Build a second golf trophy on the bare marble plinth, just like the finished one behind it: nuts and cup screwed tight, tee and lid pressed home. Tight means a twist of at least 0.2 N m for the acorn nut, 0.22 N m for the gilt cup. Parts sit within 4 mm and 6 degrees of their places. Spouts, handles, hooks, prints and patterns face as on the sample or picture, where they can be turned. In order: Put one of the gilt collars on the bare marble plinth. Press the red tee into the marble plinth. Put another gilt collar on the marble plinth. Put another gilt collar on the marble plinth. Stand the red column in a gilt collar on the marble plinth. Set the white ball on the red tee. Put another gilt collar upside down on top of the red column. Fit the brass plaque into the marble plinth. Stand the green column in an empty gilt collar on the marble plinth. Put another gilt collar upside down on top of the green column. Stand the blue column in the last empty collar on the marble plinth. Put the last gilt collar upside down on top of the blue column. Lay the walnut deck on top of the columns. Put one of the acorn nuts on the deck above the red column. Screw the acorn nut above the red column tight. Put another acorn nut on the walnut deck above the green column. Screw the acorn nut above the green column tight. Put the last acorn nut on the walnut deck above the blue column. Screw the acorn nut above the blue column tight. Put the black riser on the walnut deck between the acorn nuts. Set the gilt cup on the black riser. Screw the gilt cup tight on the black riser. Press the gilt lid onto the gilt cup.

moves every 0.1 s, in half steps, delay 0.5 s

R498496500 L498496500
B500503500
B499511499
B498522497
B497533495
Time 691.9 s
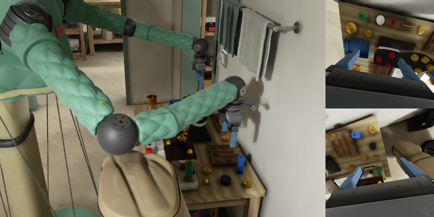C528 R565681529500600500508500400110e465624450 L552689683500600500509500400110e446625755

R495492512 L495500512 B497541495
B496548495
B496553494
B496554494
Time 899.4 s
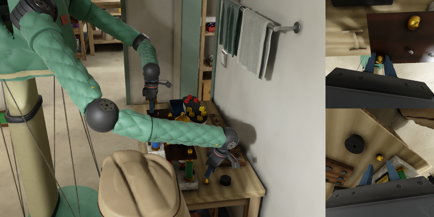C528 R550732537475595518441500419038e446637502 L487703629500600500487500401024e465649753

L498502502500614500500
L498502502500616500500
L498502504500614500500
L498502504500614500500e531444486
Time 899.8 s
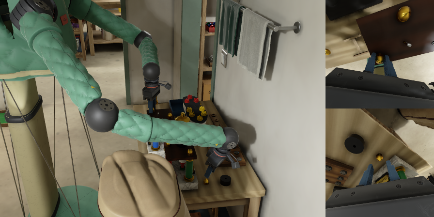C528 R550732537475595518441500419038e446637502 L487703629500600499445500417024e471641754

L498502504500614500500
L500502504500616500500
L500502504500614500500
L500502504500614500500e525448480
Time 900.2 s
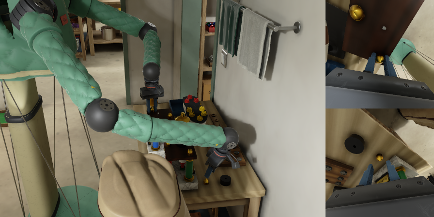C528 R550732538475595518441500419038e446637502 L487703628499600499401499487024e478628753

L500502504500614500500
L500502504500614498500
L502502504500614498500
L502502502500618500500e521450475
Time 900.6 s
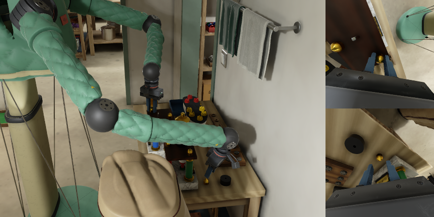C528 R550732537475595518441500419038e446637502 L486703628499600500425499567024e483617751

L502502502500616500500
L502502502500610498500
L502502502500592498500
L502502502498566498510
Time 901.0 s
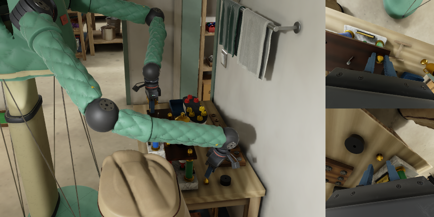C528 R550732538475595518441500419038e446637502 L486703629499600500500500600024e488606747

L500502500498536498500
L500502500500512498500
hold
L498496502500494500500
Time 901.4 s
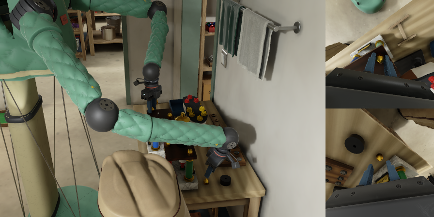C528 R550732538475595518441500419038e446637502 L486703629500600501574500567024e491596743

L496496502500454500500
L496496502500412498500e490538509
L496498502500394498500
L498498502500392500500e487546511
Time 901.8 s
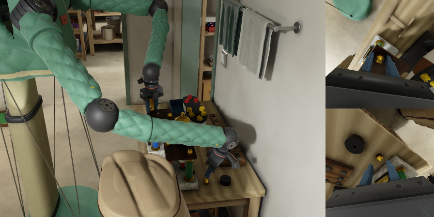C528 R550732537475595518441500419038e446637502 L487704629500600501587500549034e491595743

L498500502500390500500
L498498502500390500500
L496498500500388500500
L496496502500388498500e482548507
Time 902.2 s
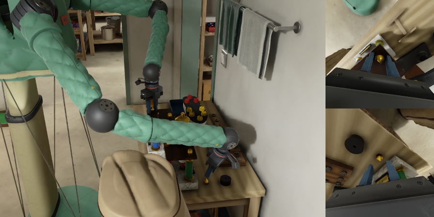C528 R550732537475595518441500419038e446637502 L487703629500600501558499581034e489601745

L498496502500392498500
L498498502500390500500
L498500500500392500500e480550503
L498498502500390500500
